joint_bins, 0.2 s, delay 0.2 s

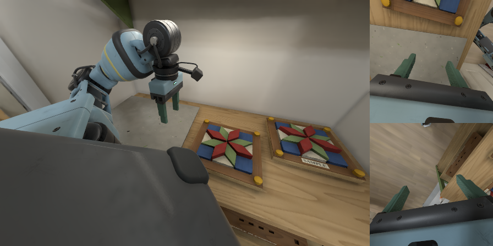R joints 158 35 -86 108 -56 102 -102, 412 -132 1062, 0 0 -100, 0 100 0, 110. L joints 135 102 -66 137 -65 114 -5, 266 426 963, 1 0 -100, -71 -70 -1, 70. Torso joints 292. Base. Head 68 39. Camera 181 80 1204, 29 72 -63, 93 -37 0

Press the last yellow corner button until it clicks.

done
